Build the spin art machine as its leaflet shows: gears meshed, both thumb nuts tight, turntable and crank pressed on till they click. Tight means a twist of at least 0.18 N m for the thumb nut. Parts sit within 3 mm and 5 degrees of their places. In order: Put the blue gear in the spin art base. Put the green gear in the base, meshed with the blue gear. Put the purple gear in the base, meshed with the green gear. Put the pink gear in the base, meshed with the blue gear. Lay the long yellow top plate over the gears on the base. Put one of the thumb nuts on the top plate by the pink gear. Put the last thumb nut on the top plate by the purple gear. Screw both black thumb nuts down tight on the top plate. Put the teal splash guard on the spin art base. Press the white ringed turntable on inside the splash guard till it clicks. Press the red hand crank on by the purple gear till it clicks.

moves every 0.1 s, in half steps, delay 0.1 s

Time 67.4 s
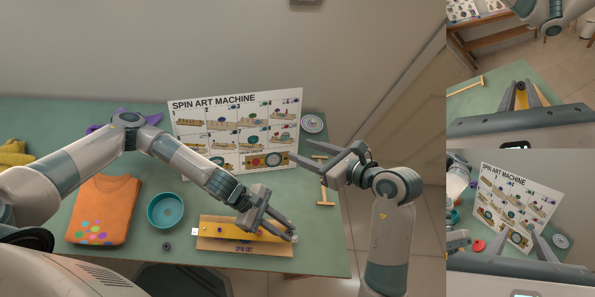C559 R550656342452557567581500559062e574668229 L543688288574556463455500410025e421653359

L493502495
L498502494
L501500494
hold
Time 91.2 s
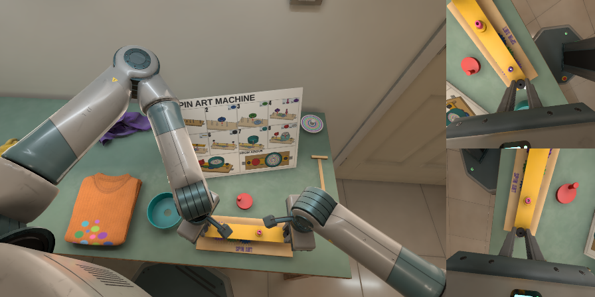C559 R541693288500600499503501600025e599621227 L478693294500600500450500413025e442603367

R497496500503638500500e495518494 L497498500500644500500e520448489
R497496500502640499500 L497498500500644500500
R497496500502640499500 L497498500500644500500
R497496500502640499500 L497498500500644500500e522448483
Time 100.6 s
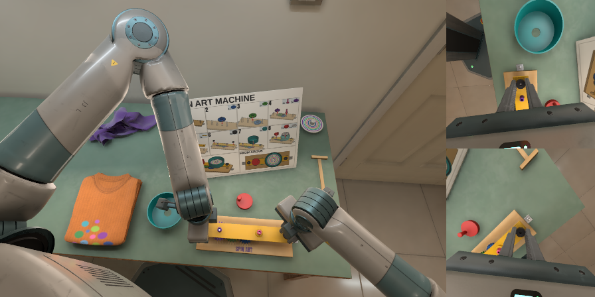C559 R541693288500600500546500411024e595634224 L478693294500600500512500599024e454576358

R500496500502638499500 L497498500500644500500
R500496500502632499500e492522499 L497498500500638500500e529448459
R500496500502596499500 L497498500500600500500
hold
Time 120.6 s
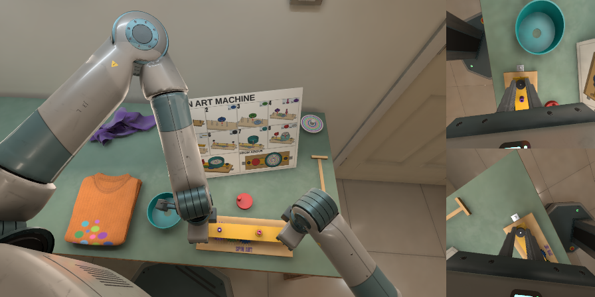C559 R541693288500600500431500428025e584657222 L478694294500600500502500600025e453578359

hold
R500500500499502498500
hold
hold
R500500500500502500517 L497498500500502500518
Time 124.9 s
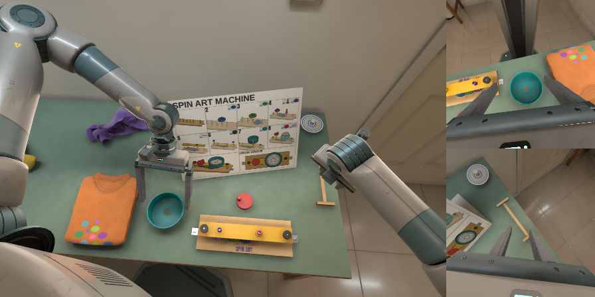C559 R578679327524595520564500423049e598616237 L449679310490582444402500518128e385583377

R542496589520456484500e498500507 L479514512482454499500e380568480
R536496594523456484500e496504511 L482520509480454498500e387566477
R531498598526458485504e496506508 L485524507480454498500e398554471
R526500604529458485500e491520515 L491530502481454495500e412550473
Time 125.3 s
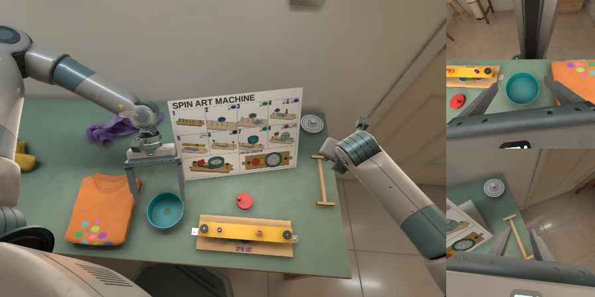C559 R586678343525590537583500444052e597616238 L445682313508574433401500488128e366594374

R519502608530460486500e489524519 L496534498482456494500
R511506611533462487500 L501534494486466496500
R503508617534464488500 L502530493492476496500
R493512620538466490500 L505518493496488498500
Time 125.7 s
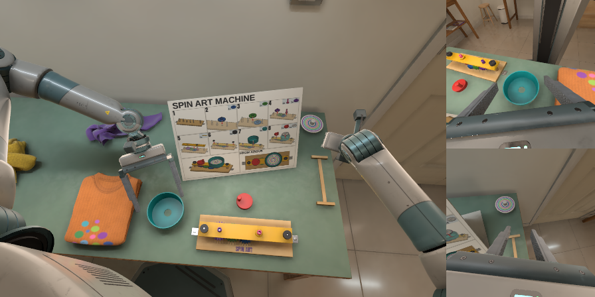C559 R590679358522582553593500462056e596619241 L444686313525567430406500467128e352601369

R486518621539468492503
R476524618541468493500
R471530612539468495500
R470534598536470497500e461544551
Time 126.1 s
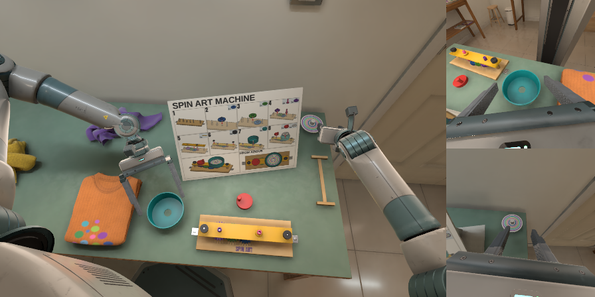C559 R589681378514569571598500481059e592626247 L445690312531565430408500460128e351603369

R472536578532472498500e466528547
R480532552523478500500e475510540
R488526530516486500500e482502529
Re491498520
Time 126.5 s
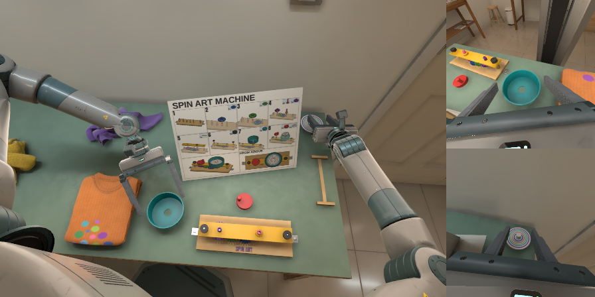C559 R584688395501553585600500500059e586631255 L445690312531565430408500460128e351603369

hold
hold
hold
hold
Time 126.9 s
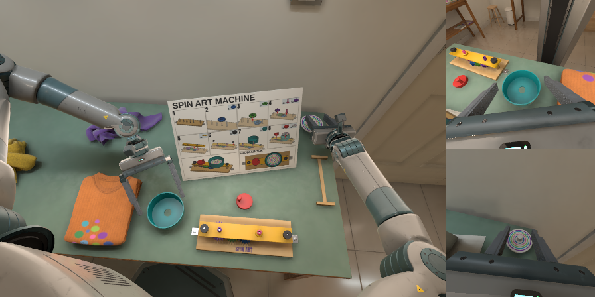C559 R584690397498550586600500502059e586631256 L445690312531565430408500460128e351603369

hold
hold
L503500498
hold
hold
R499498496
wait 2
L501504494
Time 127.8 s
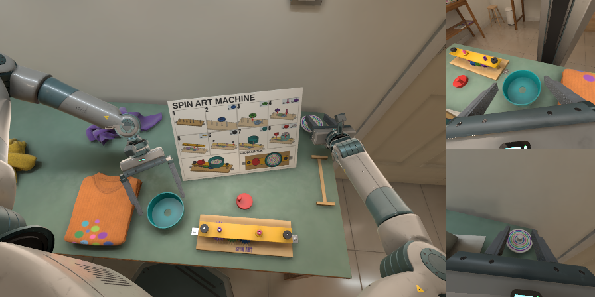C559 R584690396498550586600500502059e586631256 L445690312531565430408500460128e351604369

L503512490
L504522486
L506530485
L506532485
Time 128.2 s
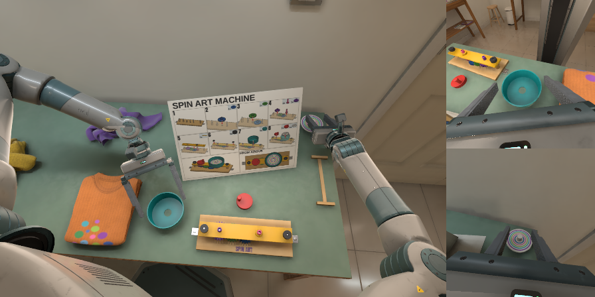C559 R584690396498550586600500502059e586631256 L446691311531565430408500460128e352605369

L506534485
L506528485500498500500
L504524486
hold
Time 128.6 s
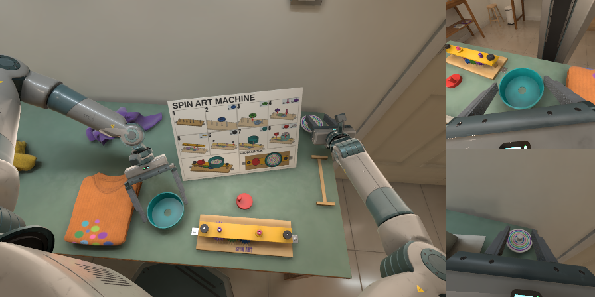C559 R584690396498550586600500502059e586631256 L447697309531564430408500460128e355608370

L502508496
hold
L499500498500500500460
L499498498500500500460
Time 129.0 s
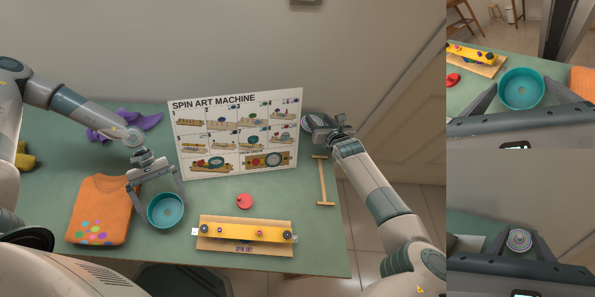C559 R584690396498550586600500502059e586631256 L447699308531564430409500459123e356610370

L499498498500500500490
L499498498501500502490
L500498497501500502490e511494504
Le511496504
hold
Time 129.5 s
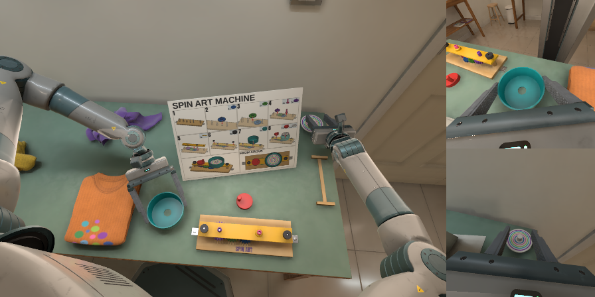C559 R584690396498550586600500502059e586631256 L447699308531565430409500459119e356609370

R498498497
L500498500500500500500
hold
hold
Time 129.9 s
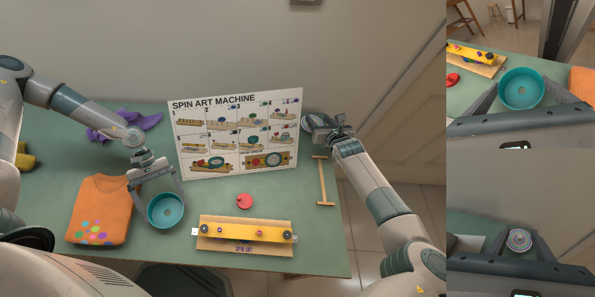C559 R584690396498550586600500502059e586631256 L447699308531565430409500459119e357609371

hold
hold
L499488498
L500474497
L511448494
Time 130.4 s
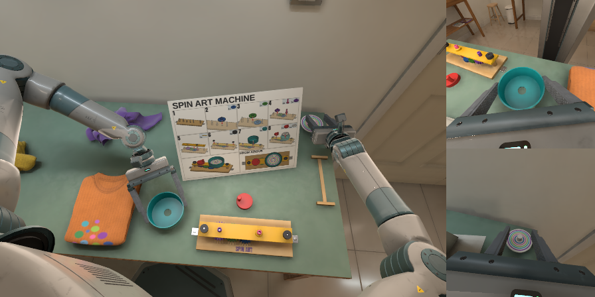C559 R584690396498550586600500502059e586631256 L447699308531565430409500459119e356609371

L527426489e515460509
L558416483e546458520
L587414475500498500500e581456528
L612426470e611460534
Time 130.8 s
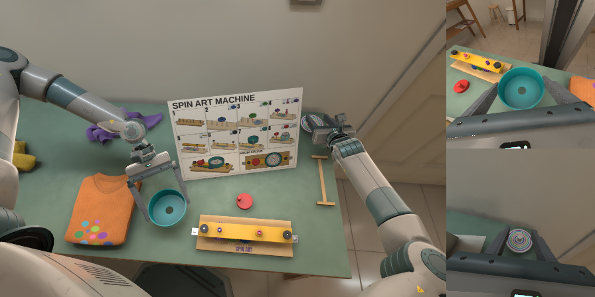C559 R584690396498550586600500502059e586631256 L452687307531565431409500459119e358603372

L625436468e631466534
L631448465e641476526
L635458465e643484520
L638466465499500498500e647486511
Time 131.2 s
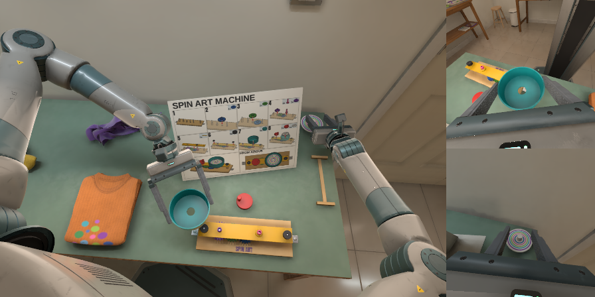C559 R584690396498550586600500502059e586631256 L472678302531565431409499459119e378597377

L638474465
L638480462
L637486460
L635492457500502497500
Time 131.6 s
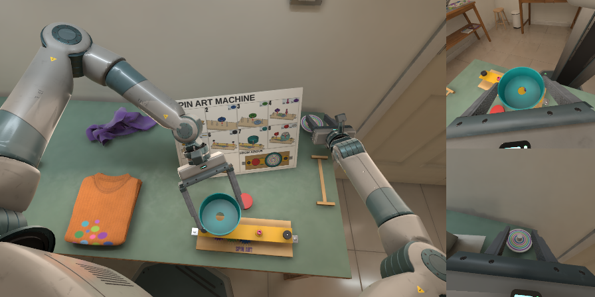C559 R584690396498550586600500502059e586631256 L495674297530565430409499459119e402595378

L629502457
L613514459e617524471
L592526465
L558542477
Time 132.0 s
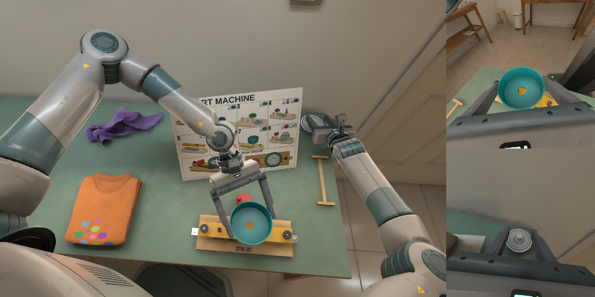C559 R584690396498550586600500502059e586631256 L516674290530564430408499461119e424597374

L530552486
L509548495
L502536499500500500500
L498520501
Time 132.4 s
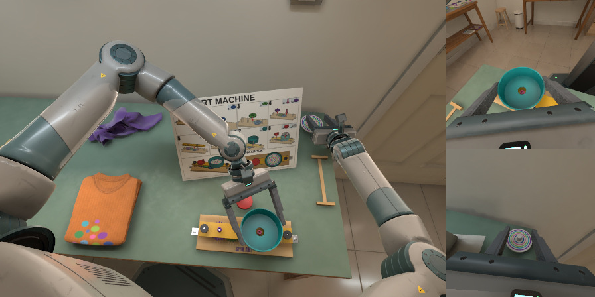C559 R584690396498550586600500502059e586631256 L521682288530564430408500460119e432603371

hold
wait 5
L496498498
hold
hold
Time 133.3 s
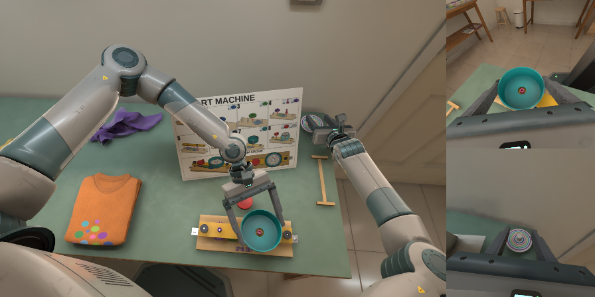C559 R584690396498550586600500502059e586631256 L521684288530564430408499460119e433605371

L497496500
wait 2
R496504501 L497502500
R497512502500500500495 L498506501
R495524507 L498510501
R497532510502500499489 L498512501
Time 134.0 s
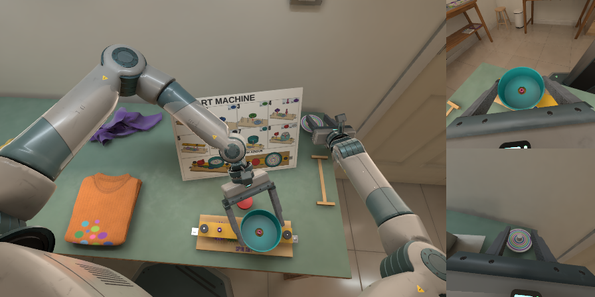C559 R584691397498550586600500502054e585631257 L521684288530565430408499460119e432605371

R497536512 L497512500
R497534512500500500491 L496510498
R496528511
R498518507499500498500 L497502500
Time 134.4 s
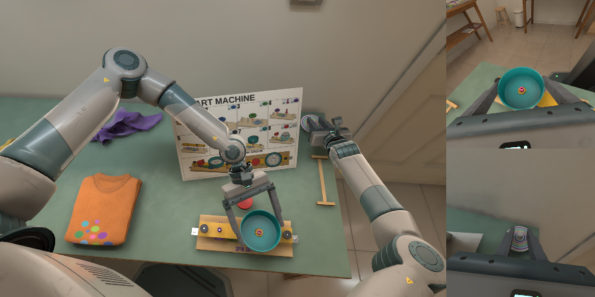C559 R584697399498550587600500503034e583632260 L521686288530564430408499460119e432607371

R495510504
hold
hold
R495496497500500500466
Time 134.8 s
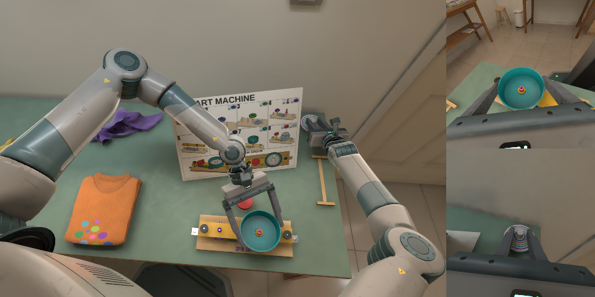C559 R584700400498550586600500503034e581632263 L521687288530564430408500460119e432607371

hold
hold
hold
hold
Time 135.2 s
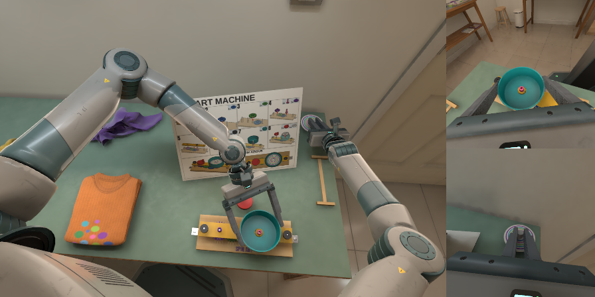C559 R584700400498550586600500503016e581631263 L521687288530564430408500460119e432607371

hold
hold
hold
R492494496
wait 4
L499498498500500500515
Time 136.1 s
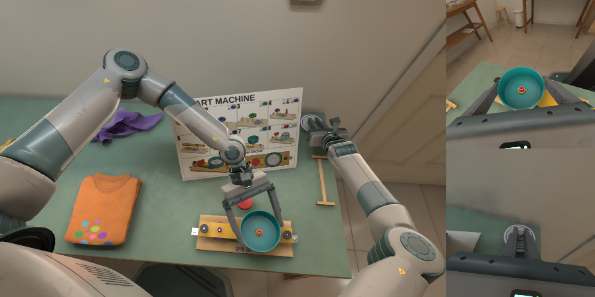C559 R584699400498550586600500503016e581632263 L521687288530564430408500460119e432607371

hold
hold
hold
R493492498 L496494501
R492480496 L495484504
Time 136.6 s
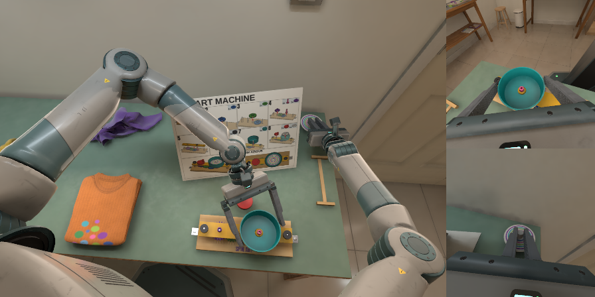C559 R584699400498550586600500503016e581632263 L521687288530564430408499460128e432607371

R493462491500498500500 L492468512500498500500
R491438476500492500500 L489444521500494500500
R489422450502484499500e548440454 L482432535500486500500
R483416417500478500500e562438423 L474432548499476498500
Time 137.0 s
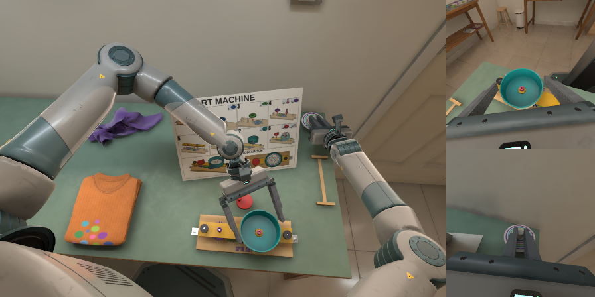C559 R584693399496550586600500505016e583630261 L520682290531564430409499459128e430605372

R476422386500476500500e568444395 L466450560498464497485
R468428370500474500500 L462470565498458497500
R460440359500472500500 L461490569498454497469
R454448355500472500500 L459506571496452498500
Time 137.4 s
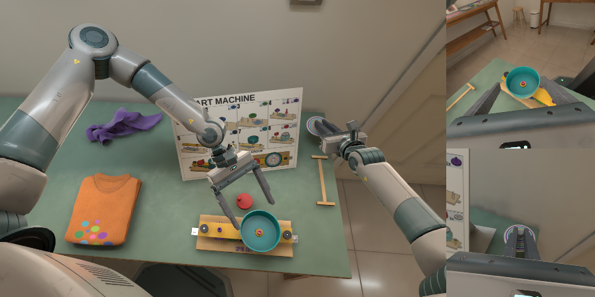C559 R582682382486550585599499517016e594620246 L515674300545563437419500442099e418594376

R451454355500472500500 L459518571495452497484
R444460355500472500500 L462526568496452495500
R438466358500470500500 L464534564498452497495
R431470358501470502500 L472544561498452497500e511462494
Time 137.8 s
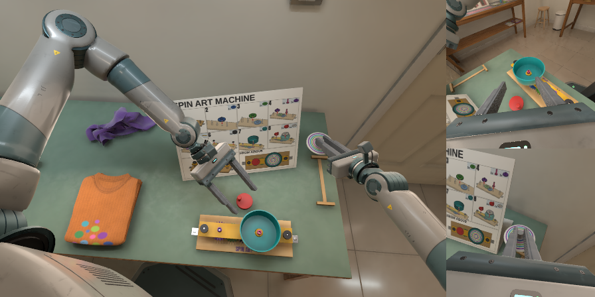C559 R575675359474550582595499531016e600617224 L509677312562561450437500422076e407587377

R427474359500468503500 L480554552498456497500e526488495
R420476364498466501500 L493560539500462497500e532518498
R413478367500466500500 L501558524502470499500e528540500
R404480372500464500500 L506546511502482499500e521544501
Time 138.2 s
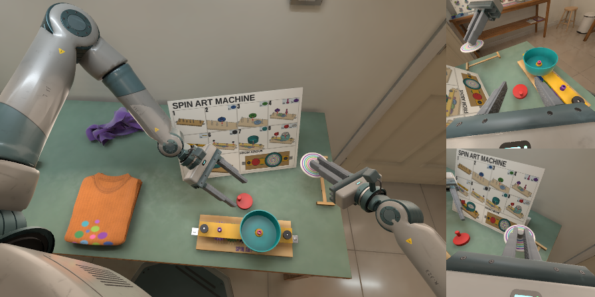C559 R566671339462550578590499544016e602617205 L507684319572559464456499410076e409583376

R398484374500464500500 L505530503e511536501
R392484379498464501500 Le506518501
R387486383498462501500
R382490387498460501500
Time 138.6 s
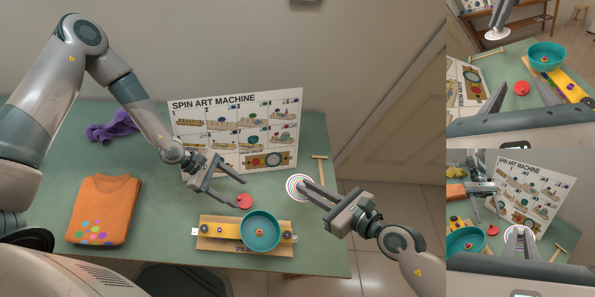C559 R550669319448550569580499560016e601615191 L508691320575559470463500407076e412589376

R377496393500460500500
R377502399500460500500
R384512411500460500500e498512497
R402526427498462501500e500518513
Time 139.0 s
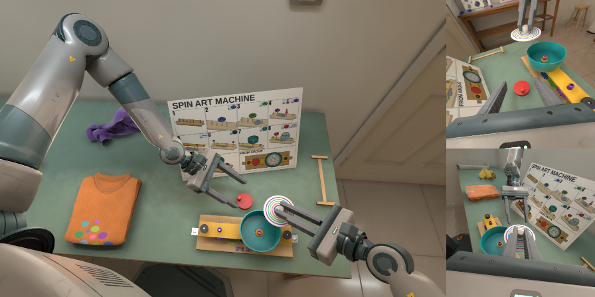C559 R529668300434551555564499577016e599615184 L508691320575559470463500407076e412589376

R425542447498468501500e500526526
R455556469498478501500e498532527
R478560485e497532522
R491550495500494500500
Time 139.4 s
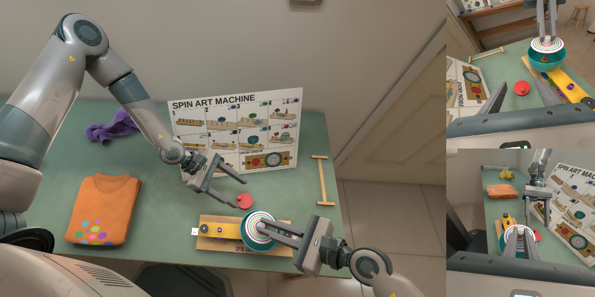C559 R519674292426551544551500586016e599618186 L508691320575559470463500407076e412589376

R496532498
R497516500
hold
hold
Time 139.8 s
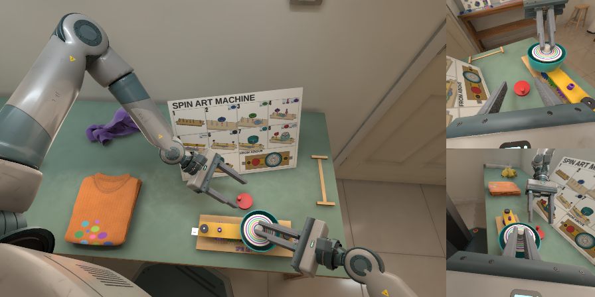C559 R518680291424550542548500588016e599622187 L508691320575559470463500407076e412589376

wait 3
R500498500
R501500502
hold
hold
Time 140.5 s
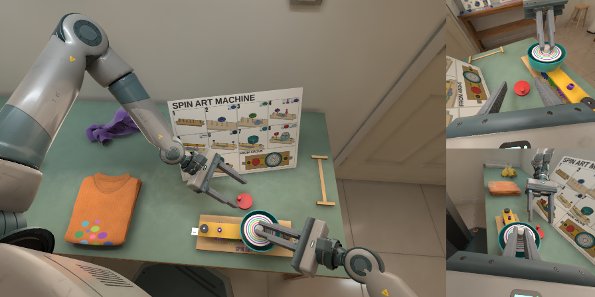C559 R518681291424550542548500588016e599622187 L508691320575559470463500407076e412589376

R498498501
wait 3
R499502498
R500506497
R502510496
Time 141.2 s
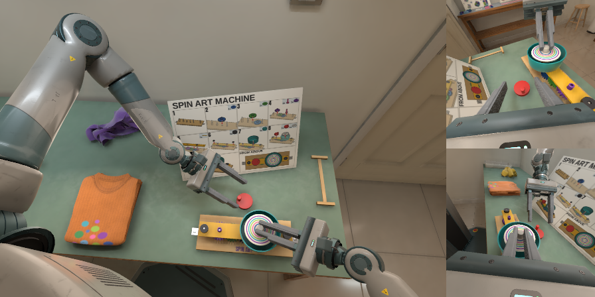C559 R518681292424550542548500588016e599622188 L508691320575559470463500407076e412589376

R500512497
R499512498
R497510500
hold
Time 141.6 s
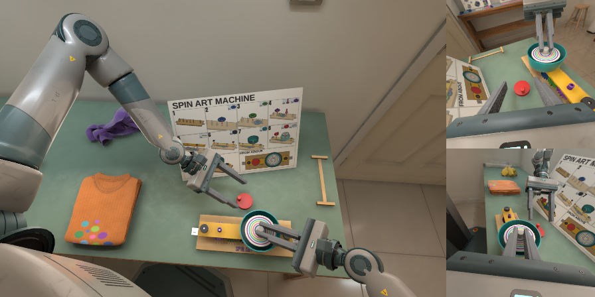C559 R519683291424550542548500588016e599623187 L508691320575559470463500407076e412589376

hold
hold
hold
R498502501
R497506500
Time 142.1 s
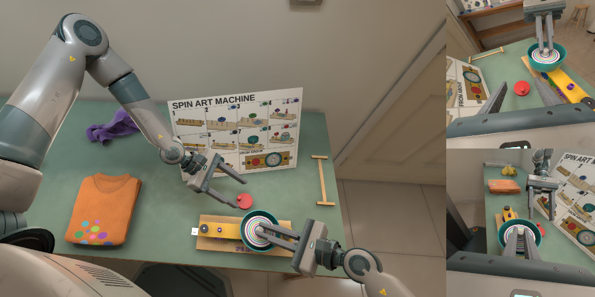C559 R519684291424550542548500588016e599623188 L508691320575559470463500407076e412589376

R497510500
R497510500
hold
hold
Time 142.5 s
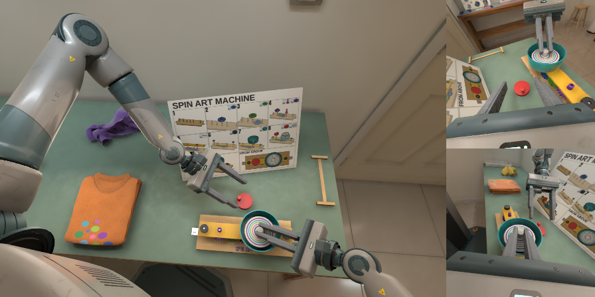C559 R519685291424550542548500588016e598624188 L508691320575559470463500407076e412589376

hold
R498502501 L502508499500498500500e503514500
L508520497e506530501
R498500501 L513536494e502550503
Re501500504 L519546492e504566502
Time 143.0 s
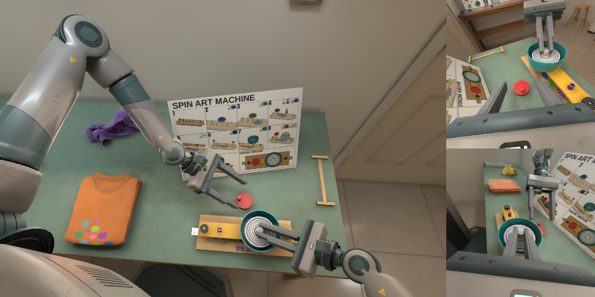C559 R519685291424550542548500588016e598624188 L508692320575559471463500407076e413590376

L518548494e504570499
L517544492e506562498
L513536494
L511528494
